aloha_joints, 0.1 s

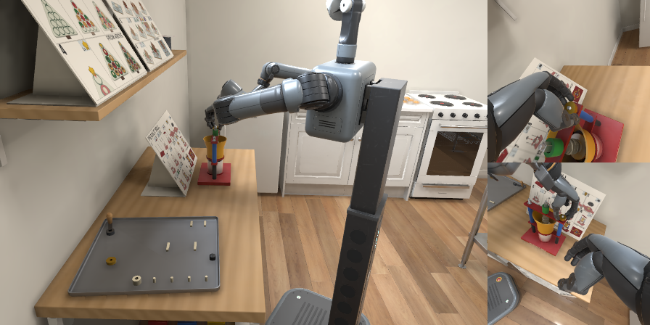R joints 24 72 -20 116 88 -73 13, 514 -255 273, -32 13 -94, 83 51 -21, 40, tips 17 18 124, 26 75 125, 6 75 124, -15 75 121. L joints 68 25 -73 87 37 -71 73, 635 -76 226, 0 -1 -100, -99 14 0, 28, tips 17 -24 123, 25 -68 125, 6 -69 124, -13 -42 61. Torso joints 841. Base. Camera -257 1271 739, 44 -81 -40, -87 -49 3
[1.185, 0.443, -1.274, 1.517, 0.642, -1.238, 1.277, 0.29, 0.017, -0.024, 0.123, 0.025, -0.068, 0.125, 0.006, -0.069, 0.124, -0.013, -0.042, 0.061, 0.415, 1.262, -0.348, 2.022, 1.540, -1.270, 0.225, 0.42, 0.017, 0.018, 0.124, 0.026, 0.075, 0.125, 0.006, 0.075, 0.124, -0.015, 0.075, 0.121, 0.841, 0.000, 0.000, 0.000]

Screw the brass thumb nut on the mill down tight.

[1.213, 0.303, -1.274, 1.388, 0.591, -1.498, 1.616, 0.29, 0.017, -0.024, 0.123, 0.025, -0.069, 0.125, 0.006, -0.069, 0.124, -0.013, -0.041, 0.063, 0.415, 1.260, -0.350, 2.020, 1.539, -1.269, 0.224, 0.42, 0.017, 0.018, 0.124, 0.026, 0.075, 0.125, 0.006, 0.074, 0.124, -0.015, 0.076, 0.121, 0.842, 0.000, 0.000, 0.000]
